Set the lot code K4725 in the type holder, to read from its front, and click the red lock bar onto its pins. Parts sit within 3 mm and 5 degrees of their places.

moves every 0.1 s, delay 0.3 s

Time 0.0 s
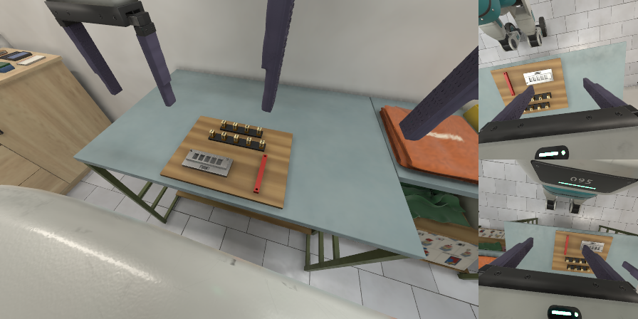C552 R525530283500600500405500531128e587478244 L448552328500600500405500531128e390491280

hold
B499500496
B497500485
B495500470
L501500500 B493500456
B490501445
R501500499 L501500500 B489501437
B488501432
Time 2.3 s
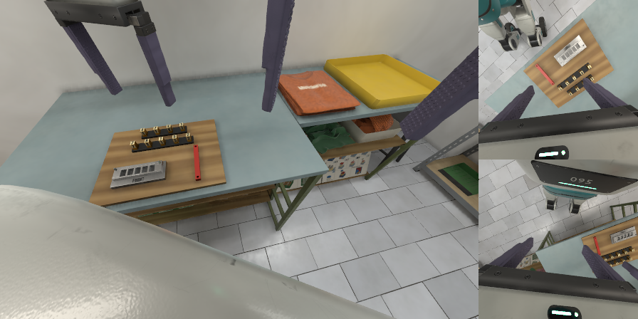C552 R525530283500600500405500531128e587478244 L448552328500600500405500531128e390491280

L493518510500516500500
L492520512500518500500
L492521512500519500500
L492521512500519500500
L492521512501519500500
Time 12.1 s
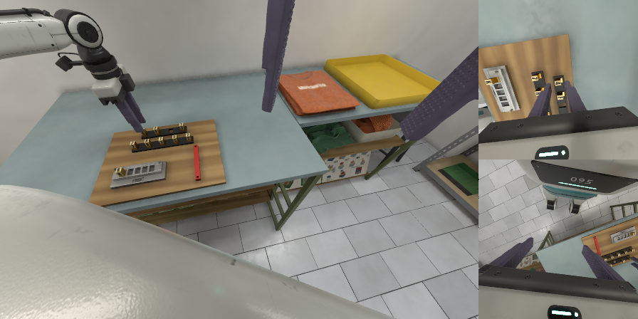C552 R525530283500600500405500531128e587478244 L415597356500600500479500598036e380521290

L500506500
hold
hold
L500500500500500500464
hold
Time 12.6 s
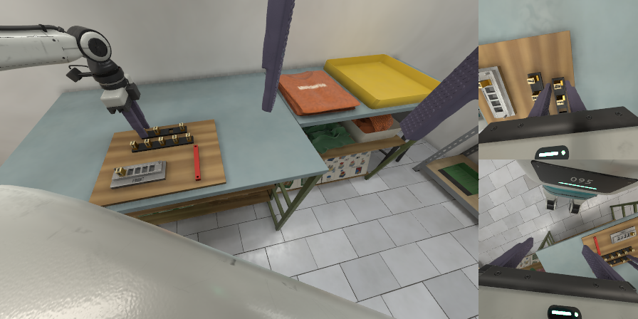C552 R525530283500600500405500531128e587478244 L415604356500600500479500598036e381522291

hold
hold
hold
hold
L500498500
L500492500
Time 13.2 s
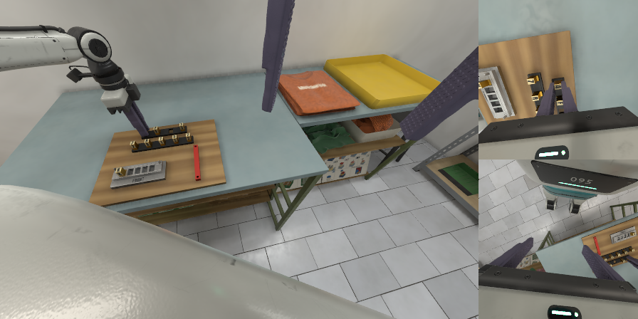C552 R525530283500600500405500531128e587478244 L415604356500600500479500598016e381522291

L500485499
L501475495
L502468488
L504475473
L505487459
L506496452
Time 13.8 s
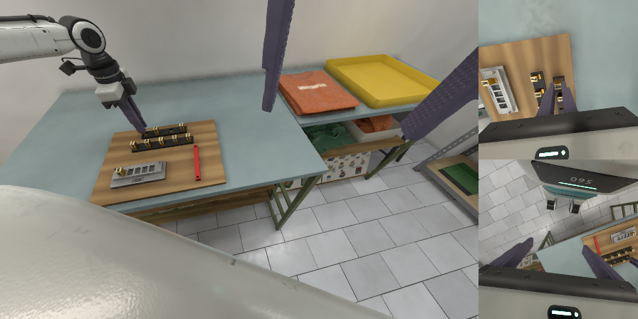C552 R525530283500600500405500531128e587478244 L415597355500600500479500598016e380521289

L507499450
L507500449
L507501450
L506504455e494533480
L505507462e497526483
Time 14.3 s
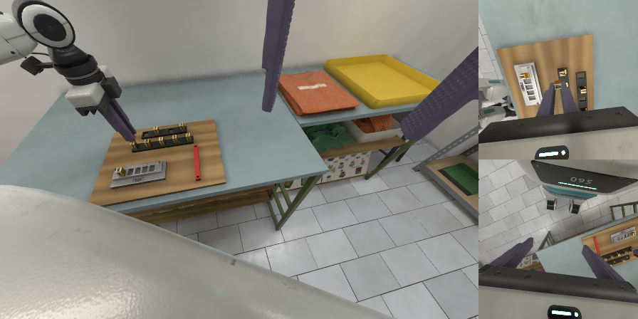C552 R525530283500600500405500531128e587478244 L419590331500600502479498598016e369537273

L503511476e499517489
L501512490e499508493
L500508497
hold
hold
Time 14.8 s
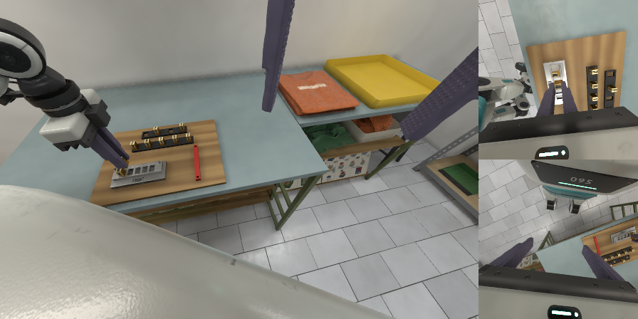C552 R525530283500600500405500532128e587478244 L421592313500600501479499598016e367549266

hold
L500505501
L500510501
L500511500
L500510500
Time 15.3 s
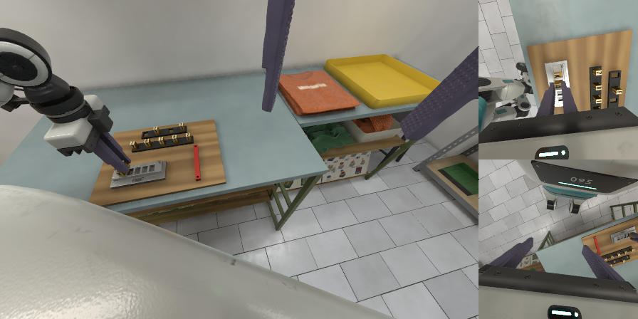C552 R525530283500600500405500531128e587478244 L421595312500600500479500598016e367550265

L500509500
L500507500
L500504500
hold
hold
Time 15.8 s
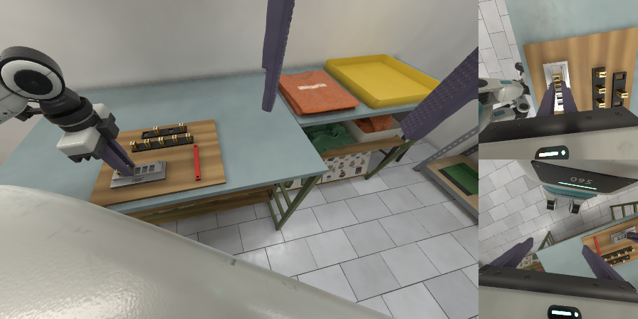C552 R525530283500600500405500531128e587478244 L421600312500600500479500598016e367552264

L500501500500500500510
hold
hold
L500500500
L500495500500500500510
L500488500
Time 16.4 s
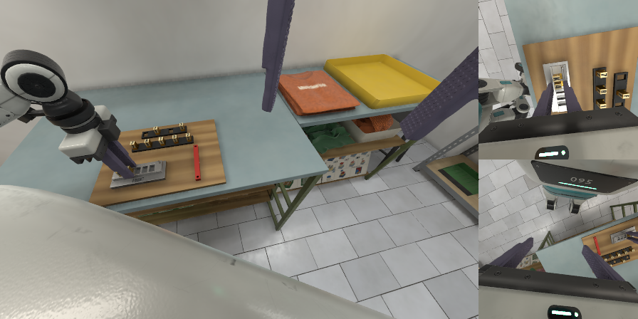C552 R525530283500600500405500531128e587478244 L421601312500600500479500598026e367552263

L498483506
L495481516
L491486529
L487494541
L485500547
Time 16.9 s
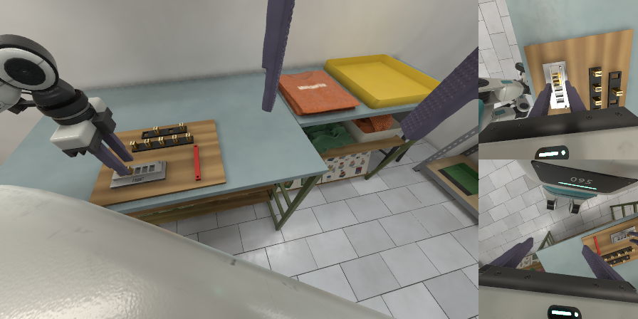C552 R525530283500600500405500531128e587478244 L420594316500600500479500598036e367548267

L486503546
L489506536
L494510520
L497510507
L499506502
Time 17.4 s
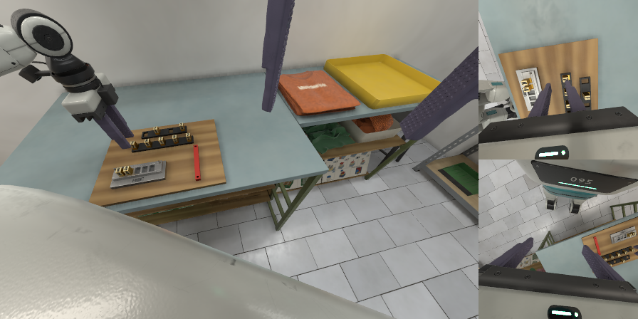C552 R525530283500600500405500531128e587477244 L413594338500600499479501598036e371532277

hold
hold
hold
L500509500
L500518500
L500517500
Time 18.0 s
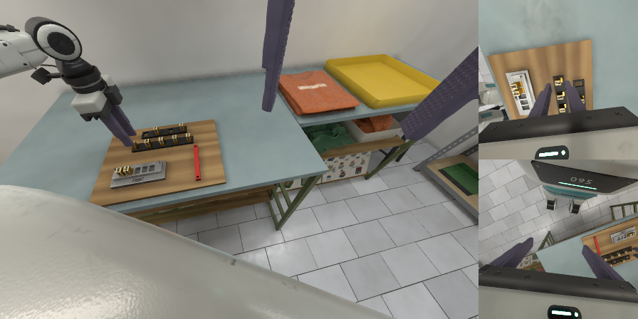C552 R525530283500600500405500531128e587478244 L413597340500600500479500598036e371531277

L500511500
L500506500
hold
hold
L500500500500500500464
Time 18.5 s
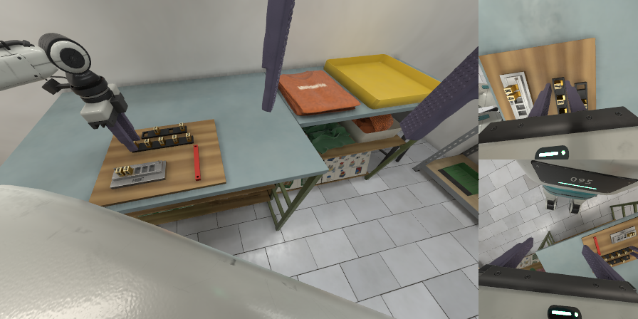C552 R525530283500600500405500531128e587478244 L413603340500600500479500598036e371532278

hold
hold
hold
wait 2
L500498500
L500493500
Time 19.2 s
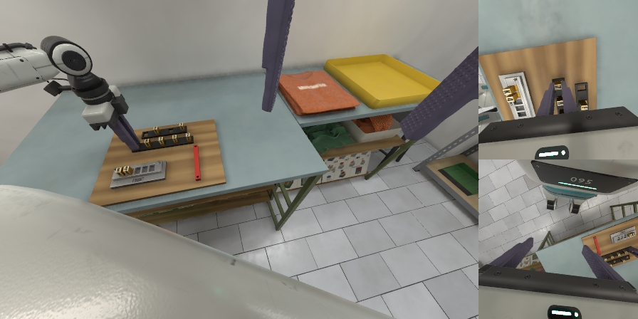C552 R525530283500600500405500531128e587478244 L413604340500600500479500598016e371532278

L501486500
L502475497
L504468492
L511475479
L517486466
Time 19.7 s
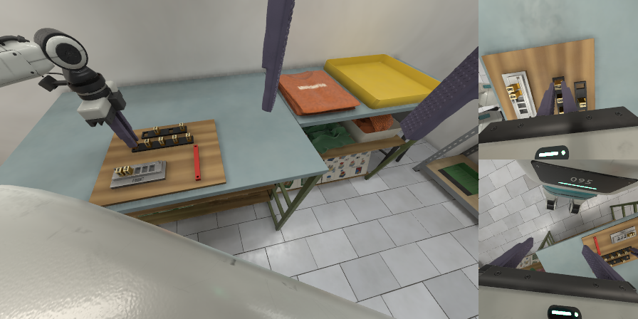C552 R525530283500600500405500531128e587478244 L413597339500600500479500598016e371532277

L520494459
L521499458
L519504462
L515507469
L509510482e497507493
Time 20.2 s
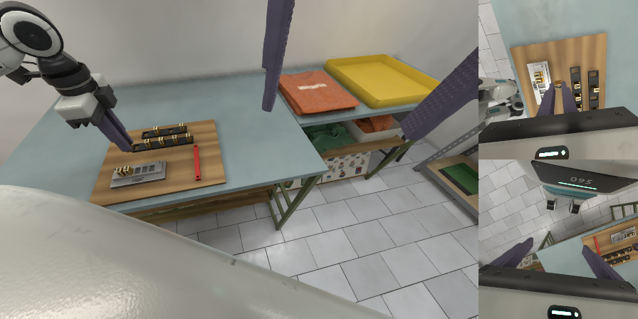C552 R525530283500600500405500531128e587478244 L422590322500600501479499598016e368540272

L504511493
L501508498
hold
L500500500
hold
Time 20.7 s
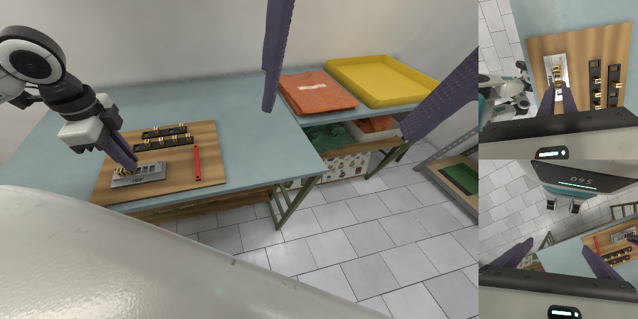C552 R525531283500600500405500531128e587478244 L426595313500600500479500598016e368544269

L500500500
L500505500
L500509500
L500511500
L500510500
L500509500
L500507500
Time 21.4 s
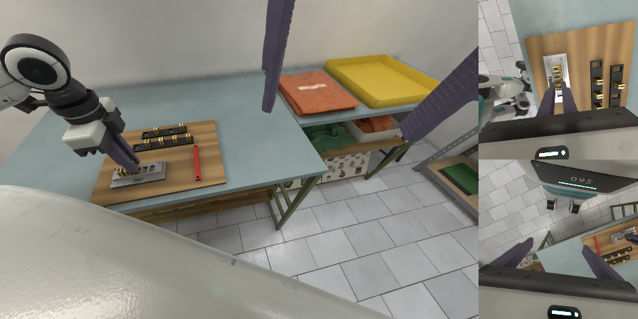C552 R525531283500600500405500531128e587478244 L426597313500600500479500598016e368546269

hold
L500501500
hold
hold
L499500500500500500510
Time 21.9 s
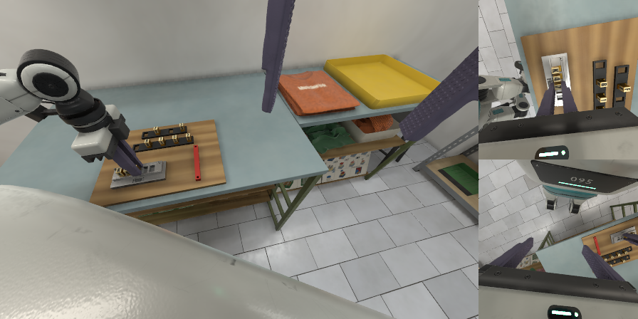C552 R525531283500600500405500531128e587478244 L426601313500600500479500598016e367546268

hold
hold
hold
L500496500500500500510
L500490500
L504484504
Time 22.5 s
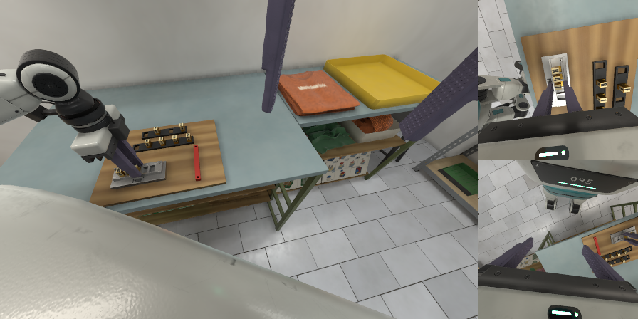C552 R525531283500600500405500531128e587478244 L426601313500600500479500598026e367547268

L510481511
L517485520
L525492529e516449532
L530498535e526448537
L533501538
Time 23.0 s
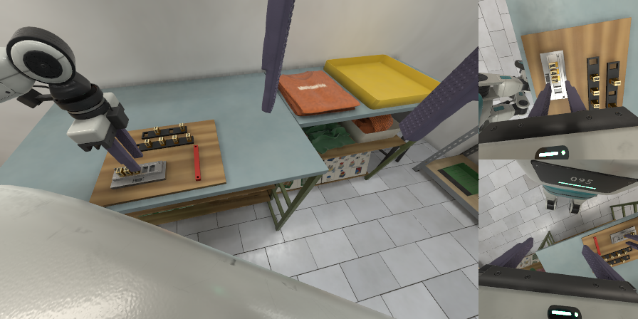C552 R525531283500600500405500531128e587478244 L430593318500600500479500598036e370535275

L532500539
L532500538
L531501536
L529503534
L522507526
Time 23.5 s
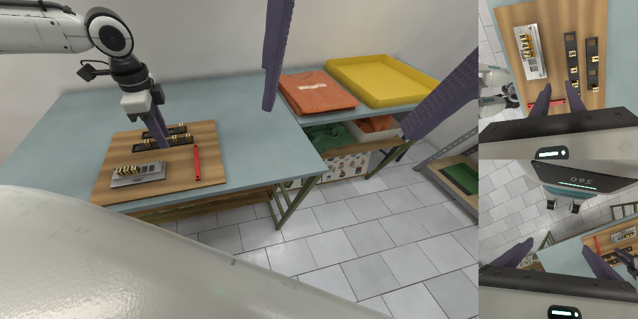C552 R525530283500600500405500531128e587478244 L445593336499600499479501598036e384514291

L512511514
L504510505
hold
hold
hold
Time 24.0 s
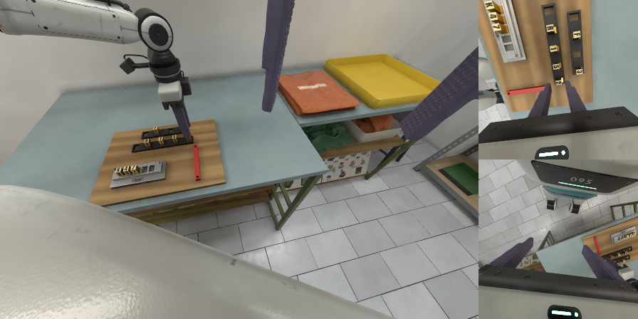C552 R525530283500600500405500531128e587478244 L457597349500600500479500598036e401509304

L500509501
L500518501
L500518500e503502503
L500512500e503498501
L501505500e502498500
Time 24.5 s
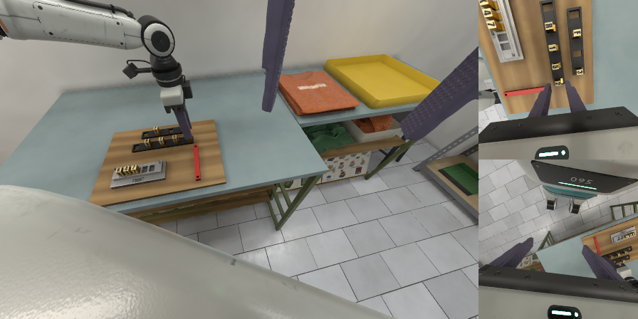C552 R525530283500600500405500531128e587478244 L457601350500600500479500598036e401510305

Le501499500
hold
L499500500500500500464
hold
hold
hold
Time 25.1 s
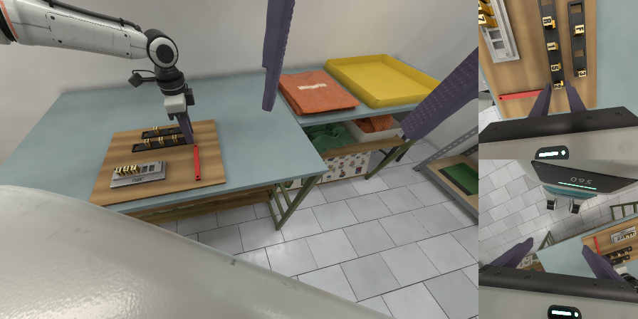C552 R525530283500600500405500531128e587478244 L457604350500600500479500598036e402509305

hold
hold
L500499500
L500493500
L500484499
L498474496
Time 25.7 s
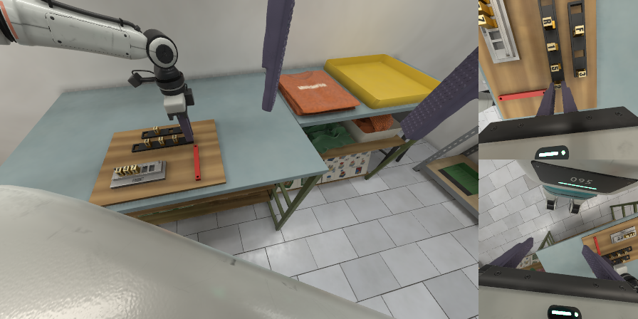C552 R525530283500600500405500531128e587478244 L457604350500600500479500598016e402509305

L493468491
L484475479
L476487467
L471495461
L470499460
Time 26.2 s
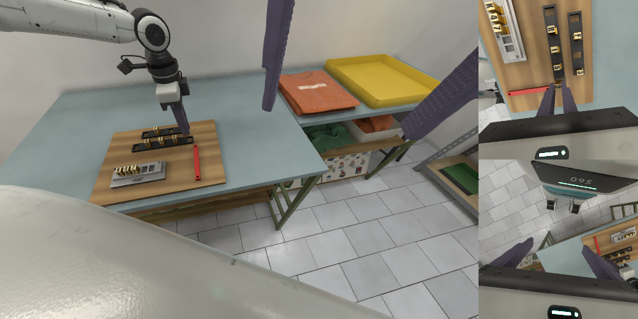C552 R525530283500600500405500531128e587478244 L454592347500600501479499598016e395506299

L470500459
L471501460
L473504464
L477507469
L486511481
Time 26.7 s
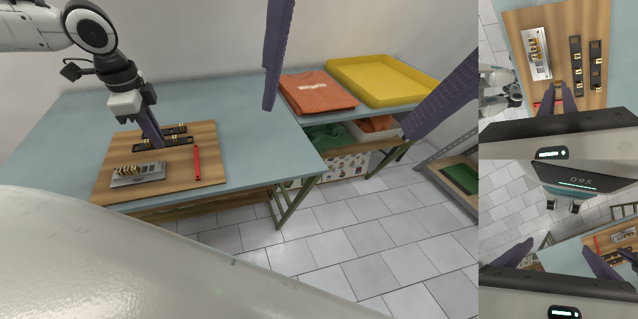C552 R525530283500600500405500531128e587478244 L439589325501600501479499598016e374521280

L495512493
L498508498
hold
L500500500
hold
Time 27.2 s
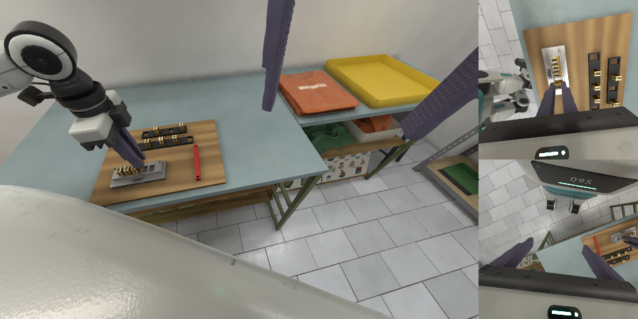C552 R525530283500600500405500531128e587478244 L431594314500600500479500598016e369538273

hold
L500505500
L500509500
L500511500
L500510500
